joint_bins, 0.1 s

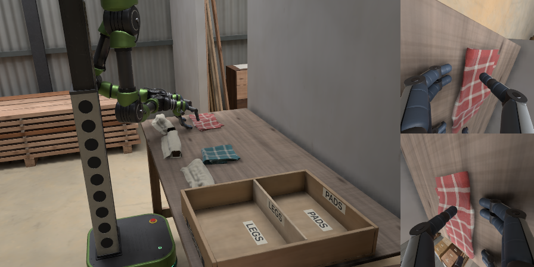R joints -62 -10 96 -79 -62 -92, 419 55 37, 62 0 -78, -78 0 -62, 41, tips 0 -27 145, 12 30 147, -12 31 147. L joints -12 -34 113 -88 -18 -88, 423 213 38, 62 7 -78, 77 9 63, 51, tips 0 31 145, 12 -36 147, -12 -37 147. Torso joints 711. Base. Camera -8 -1818 685, 22 91 -35, 97 -25 -4

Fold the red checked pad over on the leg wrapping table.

132 127 137 141 128 116 75 128 128 128 128 127 128 128 127 128 122 131 135 151 108 110 104 128 128 128 128 131 128 128 131 128 128 128 128 128
